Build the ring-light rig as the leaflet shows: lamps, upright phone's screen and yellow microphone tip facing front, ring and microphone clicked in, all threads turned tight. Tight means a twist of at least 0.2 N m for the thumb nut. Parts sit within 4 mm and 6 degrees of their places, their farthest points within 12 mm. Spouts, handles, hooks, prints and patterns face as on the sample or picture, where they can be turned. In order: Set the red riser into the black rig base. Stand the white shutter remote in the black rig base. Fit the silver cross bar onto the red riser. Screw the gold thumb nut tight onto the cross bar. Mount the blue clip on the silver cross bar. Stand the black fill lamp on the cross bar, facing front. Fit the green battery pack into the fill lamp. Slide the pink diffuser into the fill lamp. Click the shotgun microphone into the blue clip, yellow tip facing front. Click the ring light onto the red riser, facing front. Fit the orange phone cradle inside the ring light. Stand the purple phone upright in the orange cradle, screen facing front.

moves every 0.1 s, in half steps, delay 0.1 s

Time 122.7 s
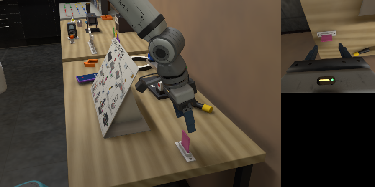C526 R531602408524597507475499597070e451482422

hold
hold
hold
hold
R502514502500498500500
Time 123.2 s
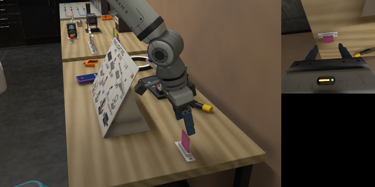C526 R531602408525597506475500597070e451482422

R504528503
R504540501500498500500
R504540501
R502534500
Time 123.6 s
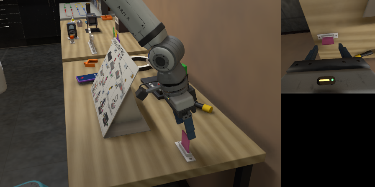C526 R532608409525597507474500597070e453487422

R502526502
R502512500
hold
hold
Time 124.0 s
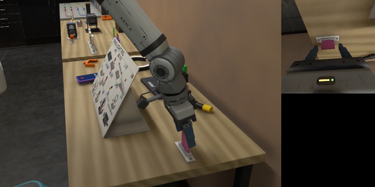C526 R532613409525597507474500597070e454490422

R500500500
R500500500500500500496
hold
R500500500500500500496
R500500500500500500496
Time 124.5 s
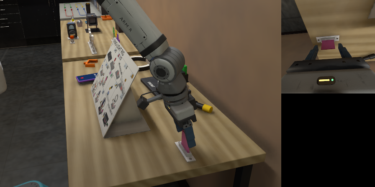C526 R532613409525597507474500597066e454490422

hold
R500500500500500500496
R500498500500500500496
hold
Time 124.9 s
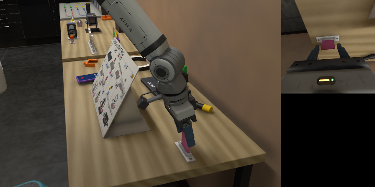C526 R532613409525597507474500597058e454490422

R500500500500500500496
R498500500
R498500500500500500496
hold
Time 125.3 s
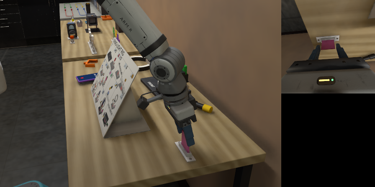C526 R532613409525597507474500597051e454490422

R500500500500500500496
hold
R500500500500500500496
hold
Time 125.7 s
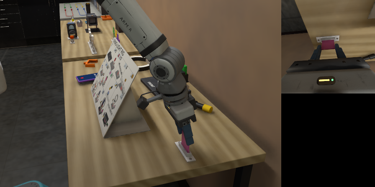C526 R532613409525597507474500597046e454490422

R500500500500500500496
R500500500500500500505
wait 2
R500482500
R500462502
R502440512
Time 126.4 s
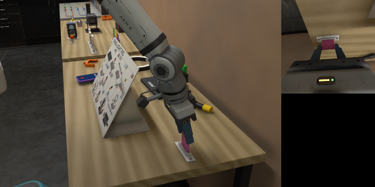C526 R532609409525597507474500597046e453488422

R502430527500498502500
R502428553501496504500
R503432573501496504500
R504442590501494504500
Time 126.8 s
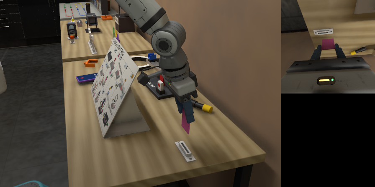C526 R533595419523597508472499596046e450478428

R505448596501494504500
R505454598
R502456600502496502500
R502458602
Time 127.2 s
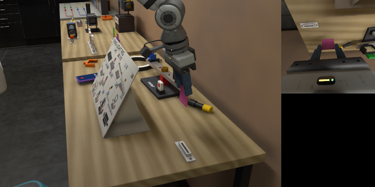C526 R534585439521597509469498595046e448471439

R502460602
R500462603500496500500
R500464603
R502466604
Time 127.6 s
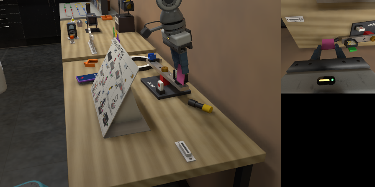C526 R534577460520598509467498594046e445467450

R502472606500498498500
R506480606501496496500
R504490600501498494500
R505514572499500496500
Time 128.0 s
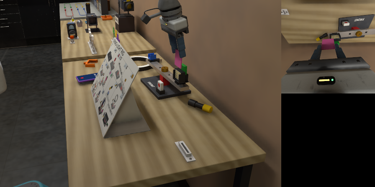C526 R534573481522597509466499594046e444467461

R504532541
R501528516498500498500
hold
hold
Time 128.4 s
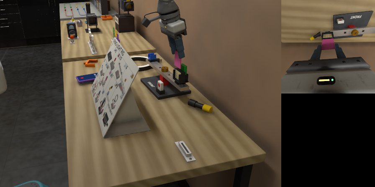C526 R535578487524597508466501594046e445470465

hold
R502508498502500502500
R501514496
R501518496502500502500
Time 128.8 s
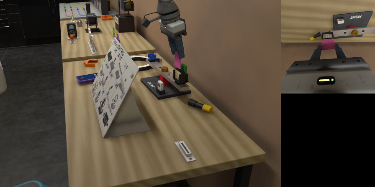C526 R535579486523597508466500594046e446471465

R500516498
R500516500
R502516500
R500526500
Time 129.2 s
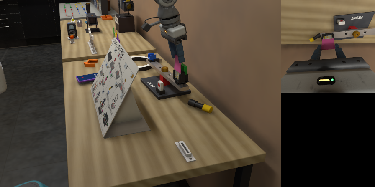C526 R535582486523597509466499594046e447473465

R500534500
R498538500
R500538500
R500530500
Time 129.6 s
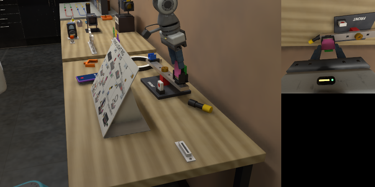C526 R535589486523597509466499594046e449477465

R500518500
hold
R500506500
R500506500500500502500
hold
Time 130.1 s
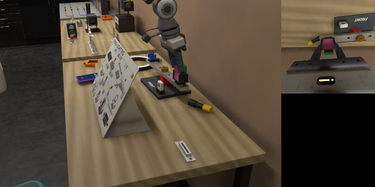C526 R535591486523597509466500594046e450478465

hold
R500504498500500502515
R500502498
hold
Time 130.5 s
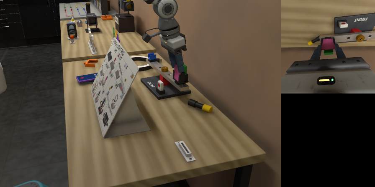C526 R535591486522597509466499594050e450478465

R500500500500500500500
hold
hold
hold
R496482497
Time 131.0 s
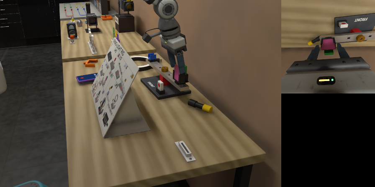C526 R535591486522597509466499594061e450478465

R492466497
R490456496
R490460496
R494476497
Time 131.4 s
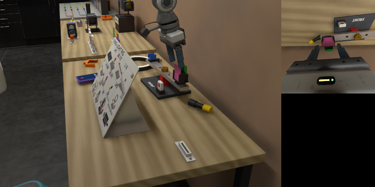C526 R534584485522597509466499594061e447473464

hold
hold
hold
R500498500 B500500497
B500500487
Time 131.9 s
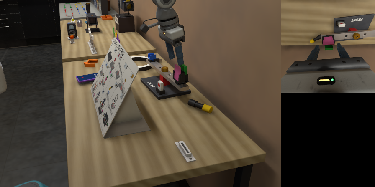C526 R533583485522597509466499594061e447472464

B500500471
R501500496 B500500452
B500499435
R500500496 B500498420
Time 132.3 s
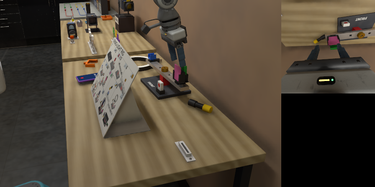C526 R536583474522597507471500596061e448472457

B500496408
R500500498 B501494402
R500502498 B501492398
R500500498 B502490399
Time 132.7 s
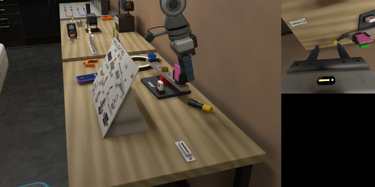C526 R538583439523597503491499600061e449472439

B501487407
B501484420
B501481436
R501500502 B500479451
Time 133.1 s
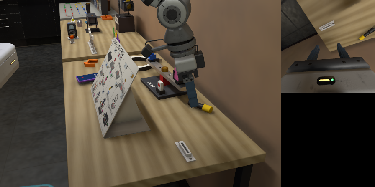C526 R534583402523597498512499599061e447472421

R501500504 B500477469
B502476482
R501500502 B508475489
B518475494
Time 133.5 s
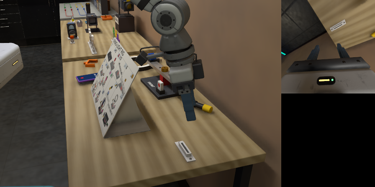C526 R531582391523597496518499598061e446472417

R500500500 B529475503
R503502503 B538475512
B543476517
B547477518
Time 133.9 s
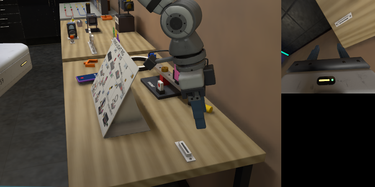C526 R540583384523597495522499598061e458472414

R500498500 B549477519
B549478519
B546479520
B542479520
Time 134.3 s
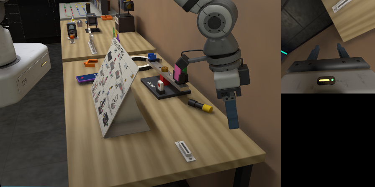C526 R558583384523597495522499598061e475472413

B536479520
B529480520
B520480520
hold
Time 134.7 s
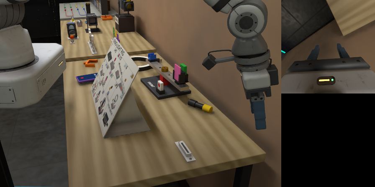C526 R570583383523597495522499598061e486472412

hold
hold
hold
hold
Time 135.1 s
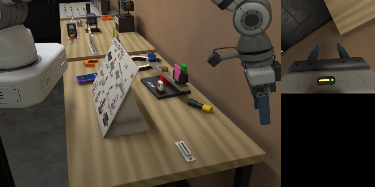C526 R572583387523597496519499598061e487472414

hold
hold
hold
hold
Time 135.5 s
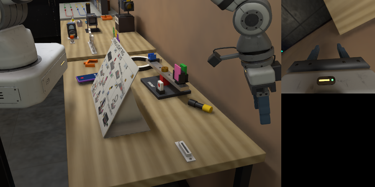C526 R572582388523597496519499598061e487472415

hold
R496510517495494498540 B500500500
R492522538487488495540
R484532561479480491540
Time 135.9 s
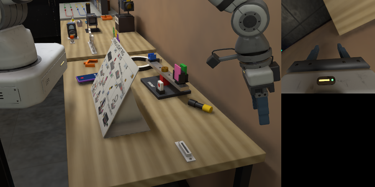C526 R570585391525597493515503599072e486471417

R487540579478474487538
R485552590484470483500
R481548596493470477500
R480546594500472474500
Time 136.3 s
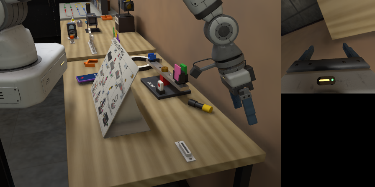C526 R568594409539592488497514599108e487468427

R482546594504472472500
R480542590507470474500
R476538590507470475500
R474536586511468478500
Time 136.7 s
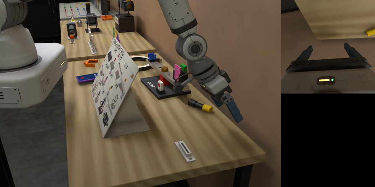C526 R564603427556583501479513597110e490471432

R475534581511466480500
R476528579513464484500
R475526577514464488500
R473522571515464490500
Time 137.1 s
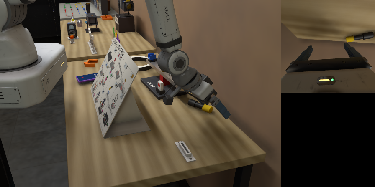C526 R559609444562575523457509590110e494477433

R471518568518464491500
R466514566518464491500
R464512564518466491500
R463508558516472491500
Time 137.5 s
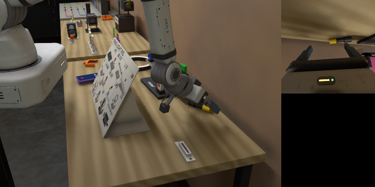C526 R552612457558567546436502577110e497483433

R470504549514478492500
R482502529
hold
hold
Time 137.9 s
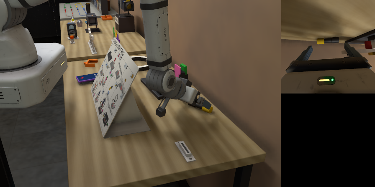C526 R548613464556562556429500571110e498486433

hold
hold
R510512509500498500500
R520526518
R528536527
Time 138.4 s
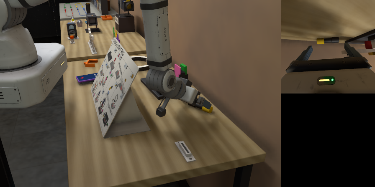C526 R550614465555561556429500570110e499488434

R530536531
R524528527
R518518518
R507508508
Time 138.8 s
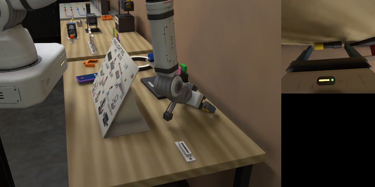C526 R555621471555562556429500570110e502495439

R503502501
R500500500
hold
R500500500500500500460
R500500500500500500460
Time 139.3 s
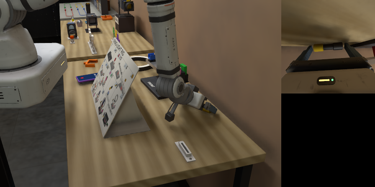C526 R556622471555562556429500570110e502495439

R500500500500500500460
R498500501500500500460
R498500501500500500460
R500500500500500500490
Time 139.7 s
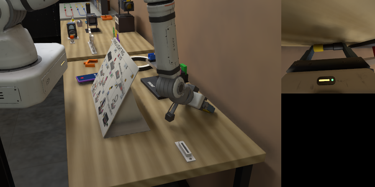C526 R556622471555561556429500570092e502495439

R500500500500500500490
R500500500500500500490
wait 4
R489486489
R480470478
R478452461497502503500
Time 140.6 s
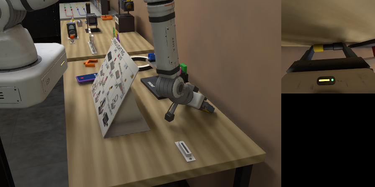C526 R555620470555562556429500570092e501492437

R485444457495506509500
R510440461492514516500
R536444472489522522500
R547448489490528523500
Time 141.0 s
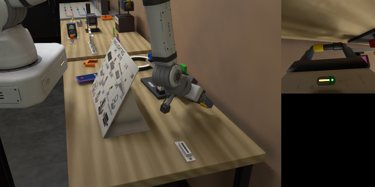C526 R554609462554568550434497575092e495479436

R543450504489532522500
R534450521490534519500
R529450534492536518500
R517456547490536519500
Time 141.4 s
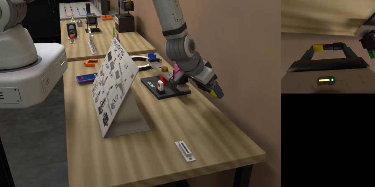C526 R562599464552579533453494588092e489469445

R508458557488534518500
R495462573484532515500
R486464581484532513500
R473470589480534510500
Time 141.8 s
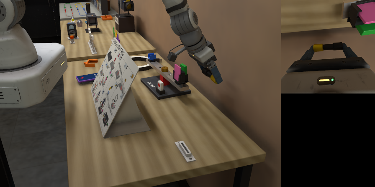C526 R563591477548587513477499597092e483463460

R466472592480534508500
R464474592479534502500
R461478589482534499500
R461484585485536495500
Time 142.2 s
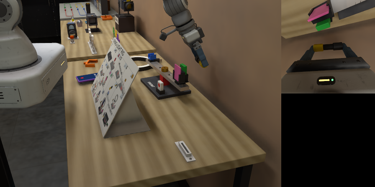C526 R556585495544589489501512599092e476462478

R462486582489536494500
R463490578492538490500
R463492573493538488500
R461496568493536488500
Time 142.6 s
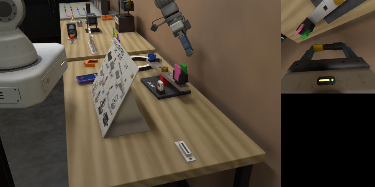C526 R549582512544585470528519594092e471467493

R460496566494536485500
R458498562494536485500
R458500560494536485500
R456502557496536484500
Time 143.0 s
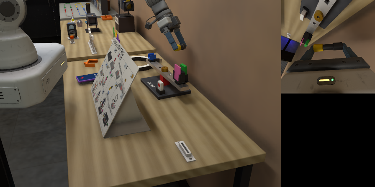C526 R540582525542579455553519583092e467475505

R453502554495536483500
R450502553493536483500
R448506552493536483500
R447510550495534483500
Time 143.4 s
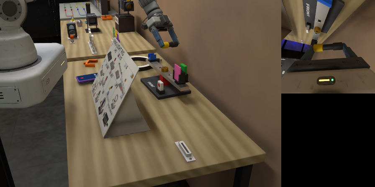C526 R530582537537572441575515565092e462485515

R445512546494534481500
R445516546494534481500
R448522543494532481500
R462532533497524486500
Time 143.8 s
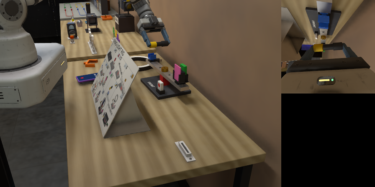C526 R519585547531564430589506544092e458498524

R475538519498516490500
R489528509500508496500
hold
hold
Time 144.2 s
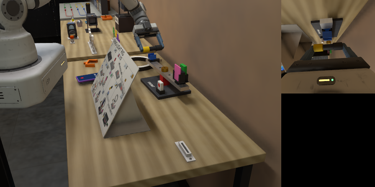C526 R514591551527561426594500535092e458506526

hold
R500506500
R500512500501500497500
R500516500
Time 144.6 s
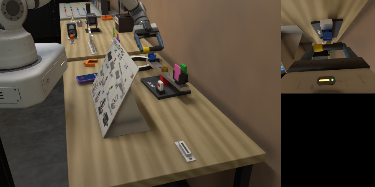C526 R514592550527562426594500535092e458507527

R501516502
R501516502
R500518500
R499522498
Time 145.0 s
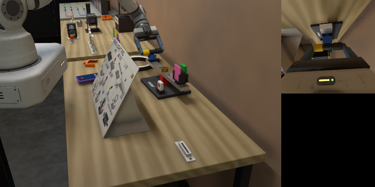C526 R515596551528562426594499535092e458509527

R499524498
R502516499
hold
hold
